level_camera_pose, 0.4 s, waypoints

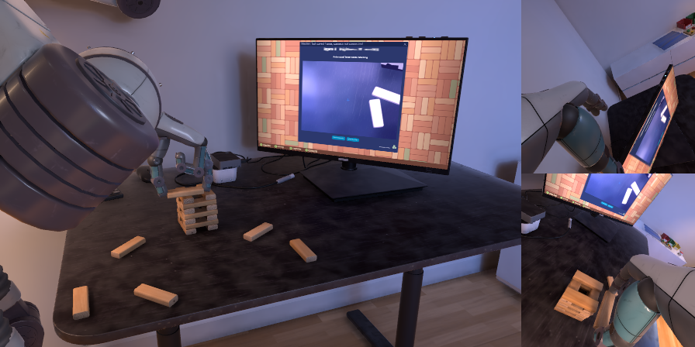R -163 304 815, 0 100 -2, 95 1 32, 44, tips 21 15 153, 22 106 155, 9 54 79. L 101 -175 1160, 0 100 0, -86 0 -50, 119, tips 21 14 152, 30 -130 154, 6 -130 154. Camera 424, 0 32 95, 100 1 0
R459576454500600498595501532044t500500500i500500500m500500500 L525456540500600500414500450119t500500500i500500500m500500500

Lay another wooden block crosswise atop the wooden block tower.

R465579462500600499592500539030t501509500i501491500m500502499
